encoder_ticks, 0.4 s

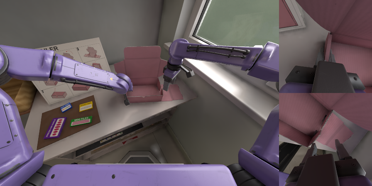R joints 132 34 52 96 -28 -96 26, 507 -174 94, -3 -4 -100, 76 -65 0, 63. L joints 138 17 40 116 -84 -53 114, 532 90 27, 56 3 -83, 6 -100 0, 14. Torso joints 590. Base. Head 0 52. Camera 126 0 499, 62 0 -78, 0 -100 0
3550,2435,2640,3144,1730,953,2347,63,3621,2241,2507,3372,1090,1444,3342,14,590,0,0,2048,2048,2635

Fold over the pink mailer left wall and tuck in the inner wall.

3610,2431,2565,3184,1752,1057,2620,60,3608,2328,2476,3366,1029,1507,3192,11,589,0,0,2048,2048,2635
